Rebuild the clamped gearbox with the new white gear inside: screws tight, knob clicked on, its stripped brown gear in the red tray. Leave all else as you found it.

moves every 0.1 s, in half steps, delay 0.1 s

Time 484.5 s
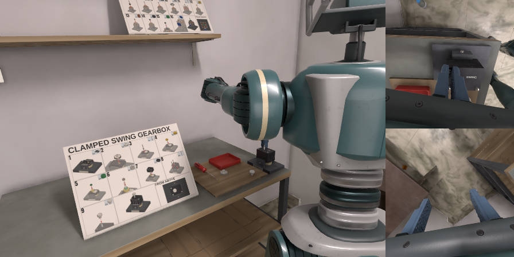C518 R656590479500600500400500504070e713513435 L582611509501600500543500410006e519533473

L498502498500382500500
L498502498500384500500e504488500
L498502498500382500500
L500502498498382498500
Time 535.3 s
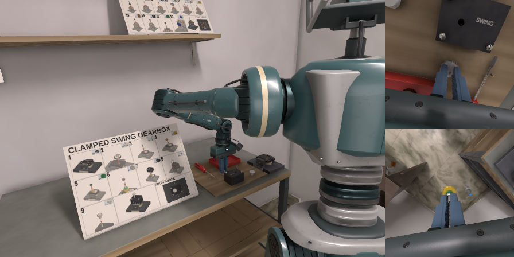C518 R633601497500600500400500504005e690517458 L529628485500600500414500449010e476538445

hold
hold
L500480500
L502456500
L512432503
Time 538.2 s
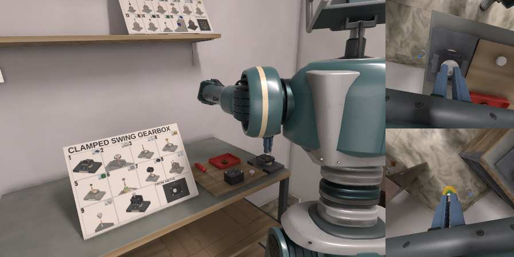C518 R633601497500600500400500504005e690517458 L583613498500600500414500449010e516536472

L500512500
L500510500
L500510500
L500512500
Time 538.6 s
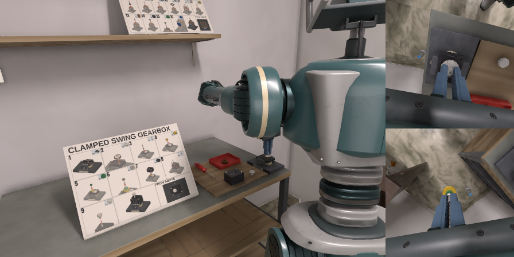C518 R633601497500600500400500504005e690517458 L583616498500600500414500449010e516537472

L500512500
L500512500
L500512500
L500512500
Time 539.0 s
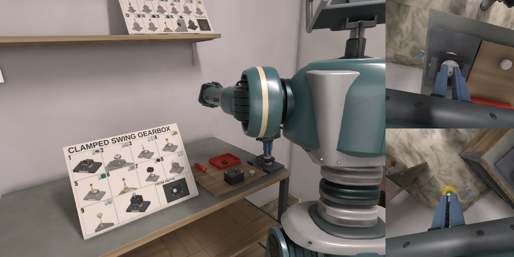C518 R633601497500600500400500504005e690517458 L583618498500600500414500449010e516538472

hold
L500500500
hold
hold
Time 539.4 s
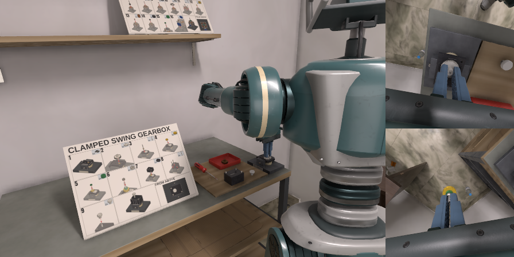C518 R633601497500600500400500504005e690517458 L583618498500600500414500449010e516538472

hold
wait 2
L500500500500500500516
hold
hold
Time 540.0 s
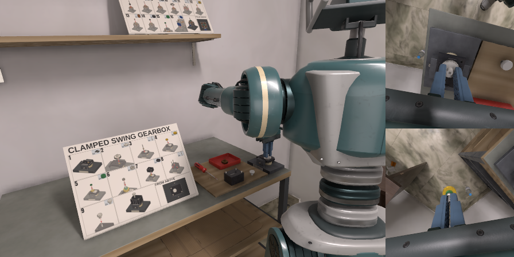C518 R633601497500600500400500504005e690517458 L583618498500600500414500449024e516538472

hold
L500498500
L498478498
R498500500 L492456495500498500540
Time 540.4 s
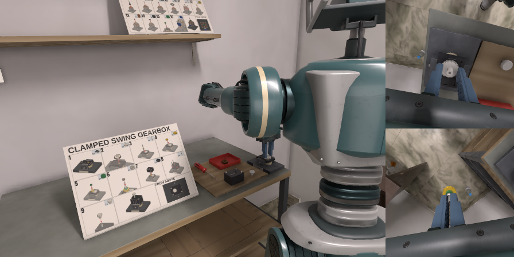C518 R633601497500600500400500504005e690517458 L582618498500600500414500449026e516538472

R482500501 L464456476500498500540
R460498505 L431474455498500500540
R435498511 L408490440498500500540
R413498514 L403496437500500500540
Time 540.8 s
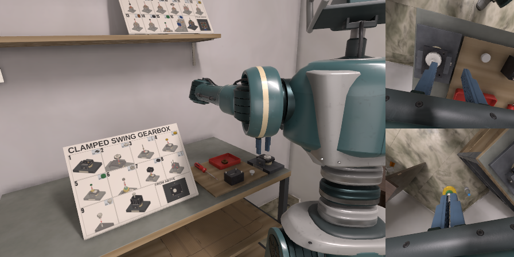C518 R628601498500600500400500504005e687517460 L573610492500600500414500449049e507534469

R405498515 L405500437500500500535
R403498515 L407502436
R403498517e414504524 L405502437
R401498515 L407500436
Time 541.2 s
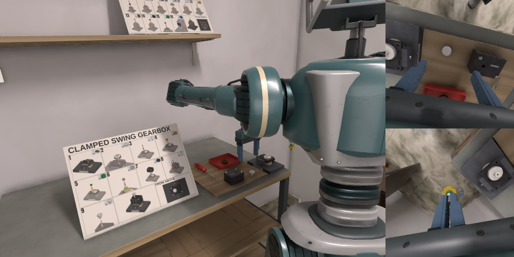C518 R607600501500600500400500504005e672519466 L553610478500600501414501449085e487532457

R401496517 L422500447
R405498515 L443500462498500502500
R417502514 L468500478
R433510511
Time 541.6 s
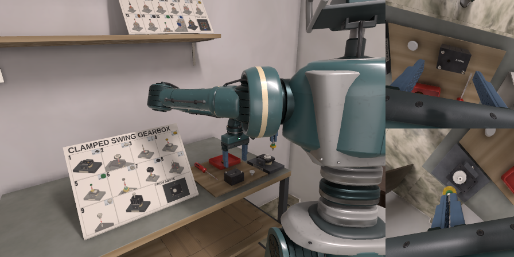C518 R587600503500600500400500504005e652522469 L539610468500600500414500449088e473532442

R460520507
R482528503
R496520502
R500508500
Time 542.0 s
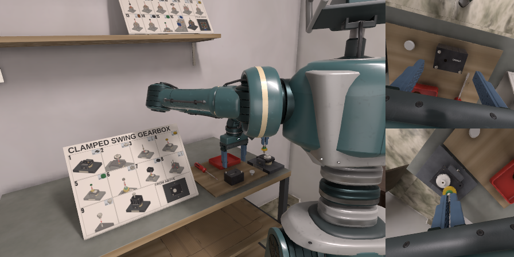C518 R579604504500600500400500504005e642527469 L538610468500600500414500449088e472532440

hold
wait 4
R500502500
R500508500
R500512500
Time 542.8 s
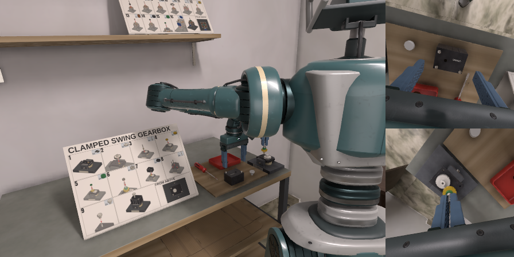C518 R580605505500600500400500504005e642528469 L538610468500600500414500449088e472532440

R500512502
R500512502
R500512500
R500512498
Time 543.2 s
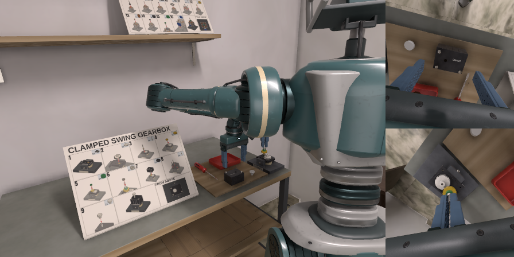C518 R580607505500600500400500504005e642529469 L538610468500600500414500449088e472532440

R500510500
R500512500
R498510500
R500508500
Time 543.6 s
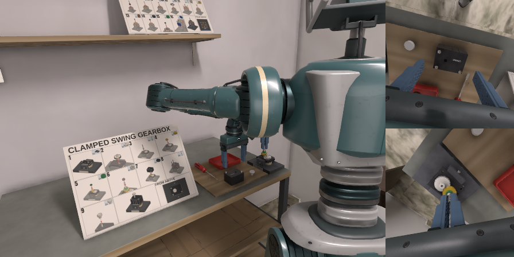C518 R580609505500600500400500504005e641530469 L538610468500600500414500449088e472532440

hold
R500500500
hold
hold
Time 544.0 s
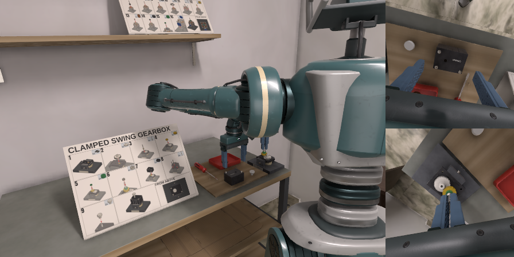C518 R580609505500600500400500504005e641530469 L538610468500600500414500449088e472532440

hold
hold
hold
R500500500500500500517
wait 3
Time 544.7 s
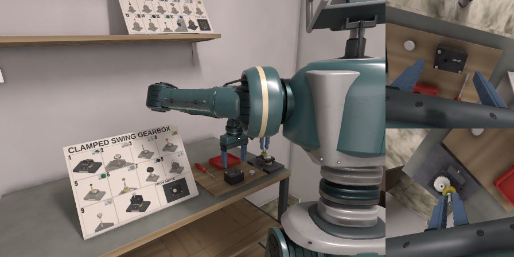C518 R580609505500600500400500504020e641530469 L538610468500600500414500449088e472532440

L500502500
R500482500 L500518500
R500458500500500500518 L498540500
R522444492 L498556500
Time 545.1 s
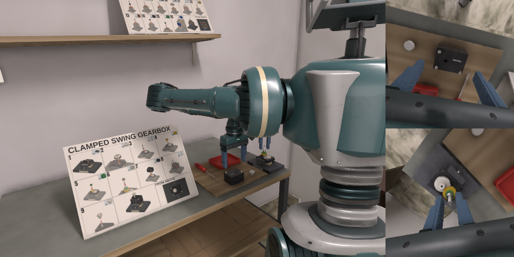C518 R579607505500600500400500504022e642528469 L538613468500600500414500449088e473534441

R549444482 L498562500
R574458475 L500558500
R592474467 L502552500
R600488463 L500532500
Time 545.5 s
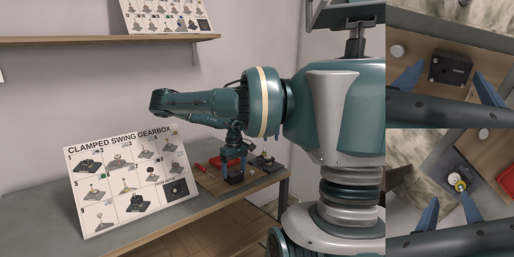C518 R591597501500600501400500504040e658519469 L538625468500600500414499449088e475539443

R604488462e600470475 L500512500
R603488460e594472469
R603488460
R602490463
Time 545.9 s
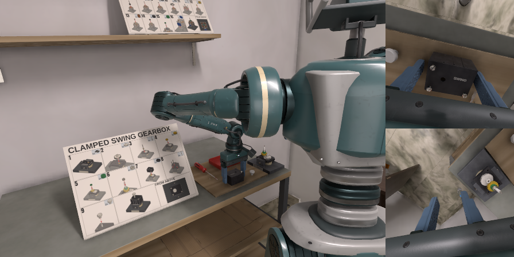C518 R610594494500600501400500504040e674514464 L538628468500600500414500449088e475540444

R604490462
R602488463
R602488463e585492434
R600490463e581496428
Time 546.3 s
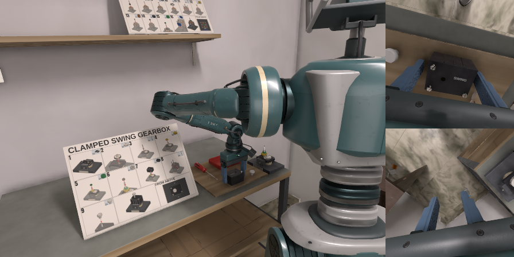C518 R631592487499600501400499504040e695512454 L538628468500600500414500449088e475539444

R600488463e577500422
R582490470
R561494478
R535498487
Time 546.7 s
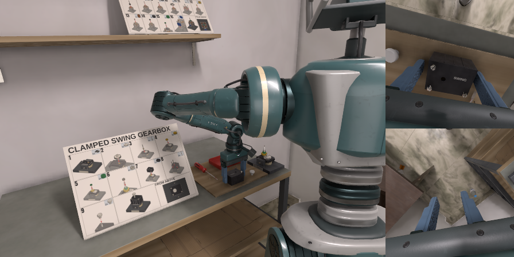C518 R653589479499600501400499504040e713513436 L538628468500600500414500449088e475539444

hold
hold
L500500500500502500460
L500500500500502500460
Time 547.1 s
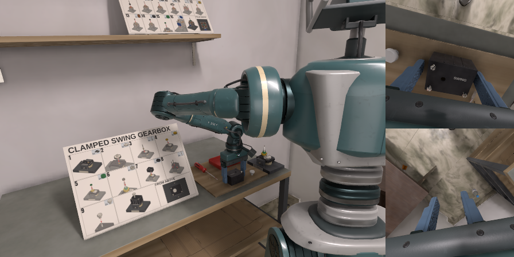C518 R656589478500600500400500504040e714513435 L538628468500600500414500449088e475540444

L500500500500500500460
L500500500500500500460
L500500500500500500490
L500500500500500500490
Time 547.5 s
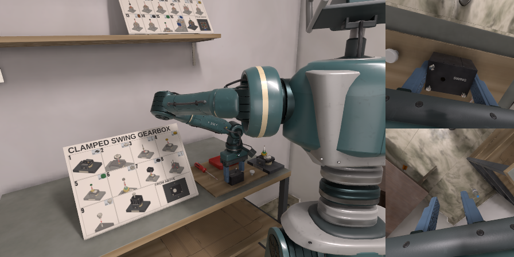C518 R656589478500600500400500504040e714513435 L538628468500600500414500449068e475540444

L500500500500500500490
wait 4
L500476500
L500446500
L504416504e487460489
